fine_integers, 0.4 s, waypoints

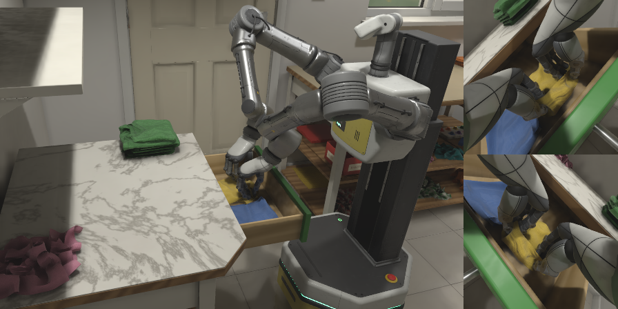R 516 -28 695, -7 1 -100, 94 35 -7, 10, tips 16 37 135, 25 64 135, 6 64 136, -11 64 131. L 514 65 696, -8 0 -100, -94 32 7, 1, tips 17 -42 134, 25 -59 135, 7 -59 135, -12 -59 132. Base. Camera 963 1097 1457, -30 -82 -49, -95 31 5
51603,-2843,69541,-17572,-25251,554,1022,1631,3723,13465,2467,6361,13530,618,6369,13560,-1142,6406,13144,51371,6506,69600,17916,-25016,-679,129,1708,-4166,13415,2474,-5948,13536,688,-5882,13523,-1158,-5869,13159,0,0,0

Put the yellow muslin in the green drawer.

50728,-3014,70398,-17338,-24904,986,1611,1556,3350,13374,2466,6761,13544,619,6774,13523,-1104,6820,13136,50452,6655,70491,17676,-24669,-1070,1046,1620,-3688,13414,2487,-6357,13513,687,-6439,13511,-1160,-6416,13162,21,8,-1
